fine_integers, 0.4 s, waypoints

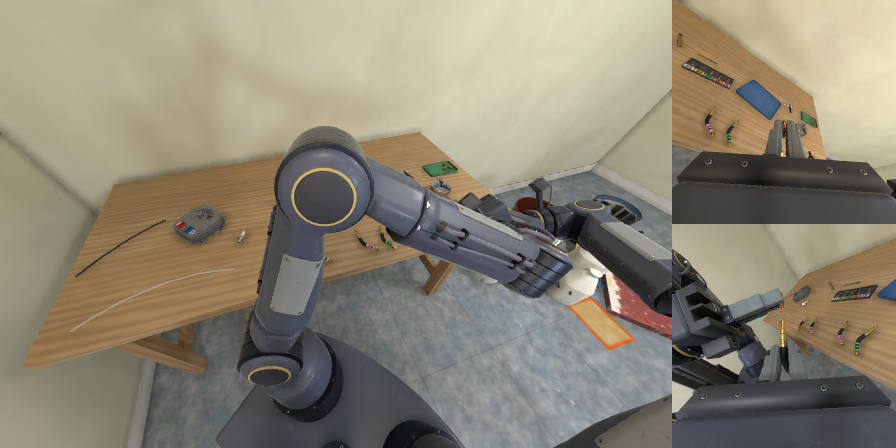R 489 -23 249, -49 85 -22, 77 30 -56, 12. L 486 43 299, 72 59 -35, 68 -51 53, 5. Camera 38 43 656, 54 37 -75, 56 -83 0
48880,-2330,24949,-13279,-12200,-3169,1176,48641,4307,29894,-20348,-15249,-17554,496

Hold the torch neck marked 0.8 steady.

48883,-2343,24967,-13276,-12196,-3172,0,48448,4314,29900,-20479,-15129,-17450,17
